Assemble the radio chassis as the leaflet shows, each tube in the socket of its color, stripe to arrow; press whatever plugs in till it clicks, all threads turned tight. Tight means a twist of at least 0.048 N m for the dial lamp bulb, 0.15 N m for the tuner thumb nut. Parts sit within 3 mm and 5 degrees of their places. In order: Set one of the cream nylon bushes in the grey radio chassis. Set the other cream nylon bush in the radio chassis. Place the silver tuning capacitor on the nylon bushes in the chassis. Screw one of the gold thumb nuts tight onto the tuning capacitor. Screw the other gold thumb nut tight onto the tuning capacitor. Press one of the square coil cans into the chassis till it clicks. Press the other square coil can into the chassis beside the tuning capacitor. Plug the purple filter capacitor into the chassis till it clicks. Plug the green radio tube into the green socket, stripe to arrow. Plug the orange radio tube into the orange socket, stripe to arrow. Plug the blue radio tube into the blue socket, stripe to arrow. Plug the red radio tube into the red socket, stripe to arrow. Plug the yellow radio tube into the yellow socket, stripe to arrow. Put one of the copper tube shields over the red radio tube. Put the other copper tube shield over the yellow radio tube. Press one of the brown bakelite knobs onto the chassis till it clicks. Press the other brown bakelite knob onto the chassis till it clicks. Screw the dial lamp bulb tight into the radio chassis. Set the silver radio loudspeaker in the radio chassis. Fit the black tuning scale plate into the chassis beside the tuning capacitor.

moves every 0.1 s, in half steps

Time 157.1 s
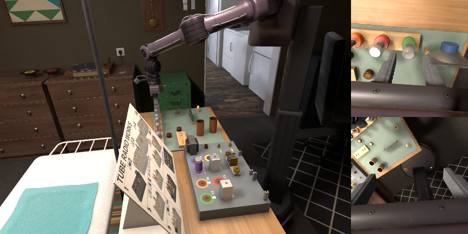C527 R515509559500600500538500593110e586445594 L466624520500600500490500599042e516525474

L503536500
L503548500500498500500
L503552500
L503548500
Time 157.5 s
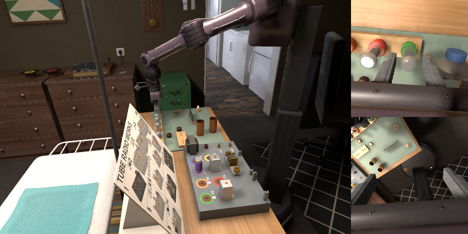C527 R515509559500600500538500593110e586445594 L466634520500600500489500599042e517530479

L503540500498500501500
L503528500
L506518501500500500460
L504508499500500500460
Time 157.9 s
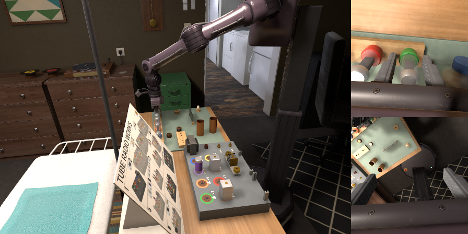C527 R515509559500600500538500593110e586445594 L466642520500600500488500599042e518534483

L503500500501500502460
L503498500501500502463
hold
hold
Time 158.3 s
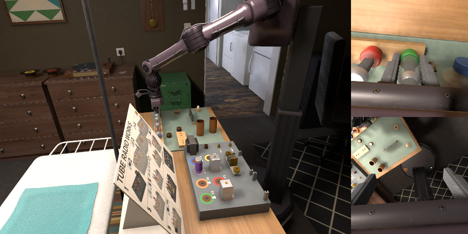C527 R515509559500600500538500593110e586445594 L466642520500600500489500599030e518534482

L504492502
L504474502e493482500
L503450500
L504420499
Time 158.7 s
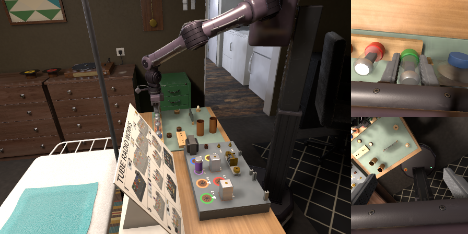C527 R515509559500600500538500593110e586445594 L466635520500600500489500599030e517530480

L507398495
L510392480
L519400457499500498500
L528418429
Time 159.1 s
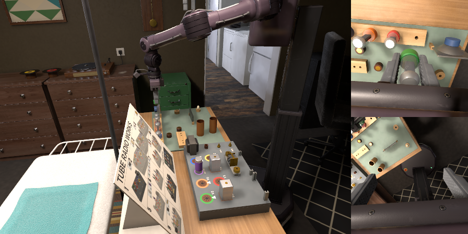C527 R515509559500600500538500593110e586445594 L468615515499600500489500599030e518520467

L536436406
L542456389e545472412
L545472384e556472413
L545482384
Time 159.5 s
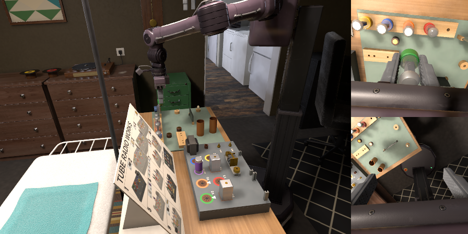C527 R515509559500600500538500593110e586445594 L477604489500600500489500599030e529513446

L544488385
L544494385
L544498383
L543502384
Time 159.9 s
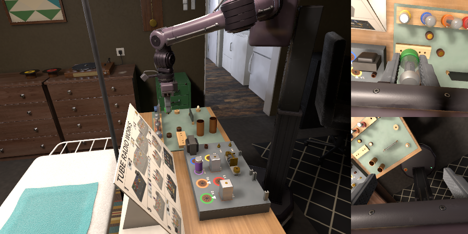C527 R515509559500600500538500593110e586445594 L486603463500600500489500599030e545510431

L543504384
L544506383
L544506383
L544508383
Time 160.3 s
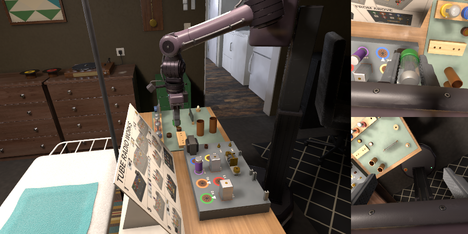C527 R515509559500600500538500593110e586445594 L495605436500600500489500599030e560506423

L543506384
L543506384
L543508384e526494491
L543512384498502501500e517500496
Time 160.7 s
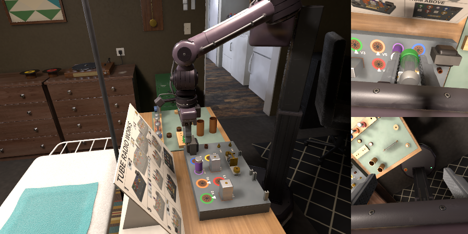C527 R515509559500600500538500593110e586445594 L504607410500600500489500599030e569504420

L544516385e504502499
L545522387
L540530391
L536546403
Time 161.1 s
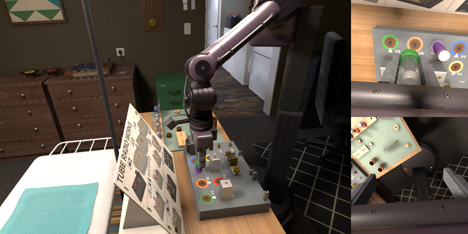C527 R515509559500600500538500593110e586445594 L513614385500600500489500599030e568504420

L529558420
L518554453
L507542483
L504524499
